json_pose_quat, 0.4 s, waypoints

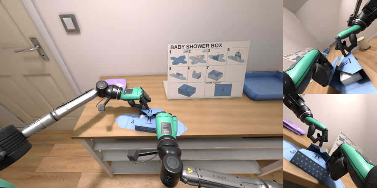R 465 33 55, 64 11 -76, 75 12 65, 0, tips 21 44 80, 19 39 120, 6 43 74, -10 40 66, -22 39 60. L 518 100 65, 9 -59 -80, -12 79 -60, 0, tips 21 -44 81, 17 -48 125, 6 -44 75, -10 -40 66, -23 -39 60. Base. Camera 167 22 470, 72 21 -66, 24 -97 -4
{"right": {"position": [0.465, 0.033, 0.055], "rotation": [0.222, 0.610, 0.714, 0.264], "gripper": 0.000, "thumb": [0.021, 0.044, 0.080], "index": [0.019, 0.039, 0.120], "middle": [0.006, 0.043, 0.074], "ring": [-0.010, 0.040, 0.066], "little": [-0.022, 0.039, 0.060]}, "left": {"position": [0.518, 0.100, 0.065], "rotation": [0.024, -0.071, 0.947, -0.314], "gripper": 0.000, "thumb": [0.021, -0.044, 0.081], "index": [0.017, -0.048, 0.125], "middle": [0.006, -0.044, 0.075], "ring": [-0.010, -0.040, 0.066], "little": [-0.023, -0.039, 0.060]}, "base": [0.000, 0.000, 0.000]}

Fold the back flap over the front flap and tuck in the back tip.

{"right": {"position": [0.465, 0.033, 0.054], "index": [0.019, 0.038, 0.120], "ring": [-0.010, 0.040, 0.067]}, "left": {"position": [0.511, 0.099, 0.064], "rotation": [0.022, -0.070, 0.946, -0.315], "index": [0.017, -0.047, 0.124], "little": [-0.023, -0.039, 0.061]}}
